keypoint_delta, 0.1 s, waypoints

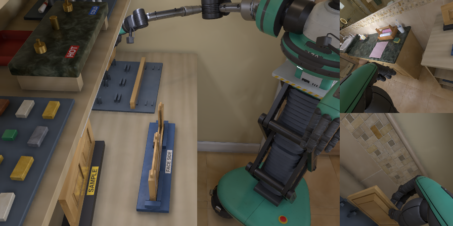R -268 755 1250, -22 91 34, -96 -26 7, 2, tips 15 37 124, 23 55 125, 5 55 124, -10 41 57, -21 41 51. L 348 545 510, 0 100 0, 70 0 71, 96, tips 15 12 123, 21 -106 124, 4 -106 125, -13 -107 122, -28 -104 102. Base. Camera 1836, 0 69 73, 100 0 0

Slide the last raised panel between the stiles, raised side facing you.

R514496469498500499507503499t502519492i499491497m500492497r500502499l501500500 L500500500 B500500500
